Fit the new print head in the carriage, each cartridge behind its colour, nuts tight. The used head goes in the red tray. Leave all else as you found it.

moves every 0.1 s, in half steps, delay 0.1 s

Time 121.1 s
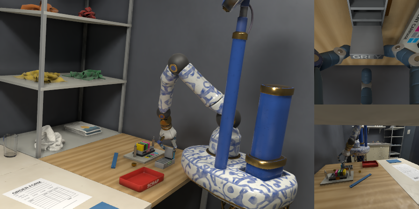C511 R540652710526587543449475582047t500466646i530518647m478513644e532530639

R498512499
R498514499500502500500
R500512500
R500508500
hold
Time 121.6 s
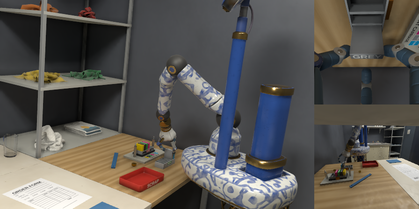C511 R540655710527586542450475583047t500466646i530518647m478513644e531533639

hold
hold
R500508500
R500518500
R500522500
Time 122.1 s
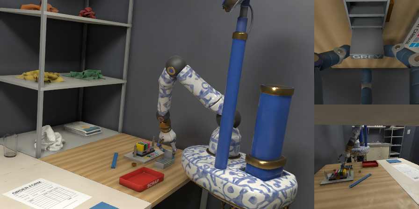C511 R540657710527587542450475583047t500466646i530518647m478513644e530534639

R502518501
R503510499
hold
hold
hold
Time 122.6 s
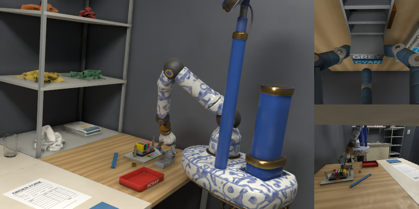C511 R540660710527587542450475583047t500466646i530518646m478513644e528537640

hold
R500500500
Rt500504499i497495499
Rt500501500i499500500
Rt500499500i501500500m499501500
Rt500498500i501500500m498501500
Rt500497500i502500500m497502500
Rt500497500i503501500m497502500
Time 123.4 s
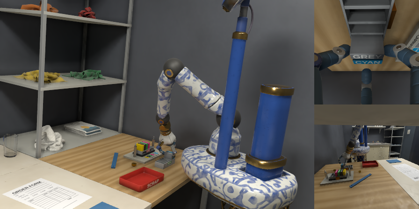C511 R540660710527587542450475583050t500464647i531519647m477513644e528537640

Rt500495500i506502500m491505502
Ri504502500m491505502
Rt500498500i502501500m492505502
Rm495503501
R500490500
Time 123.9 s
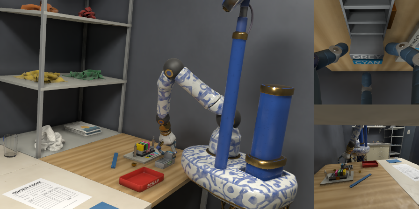C511 R540660710527587542450475583065t500459647i536521647m467519646e528537640

R500470500m498501500
R491458506
R474458514
R451468528
R426478540500498500500
